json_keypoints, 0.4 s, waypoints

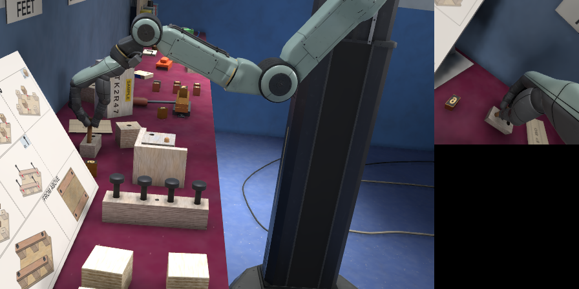R 152 -689 95, 0 0 -100, -1 -100 0, 0, tips 20 44 149, 27 62 148, 6 64 147, -16 77 145. Base. Camera 1261 -464 478, -93 8 -35, 4 99 11
{"arm": {"points": [152.7, -688.6, 215.3, 152.5, -678.9, 95.3, 152.4, -698.9, 95.3], "thumb": [19.7, 44.4, 149.4], "index": [27.5, 61.8, 147.7], "middle": [5.7, 63.6, 147.2], "ring": [-16.2, 77.4, 145.2]}, "base": [0.0, 0.0, 0.000]}

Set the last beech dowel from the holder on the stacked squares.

{"arm": {"points": [152.6, -688.9, 241.7, 152.5, -679.4, 121.6, 152.3, -699.4, 121.7], "thumb": [18.8, 57.1, 145.2], "index": [26.9, 55.4, 145.2], "middle": [6.2, 56.8, 143.4], "ring": [-16.3, 77.8, 145.2]}}
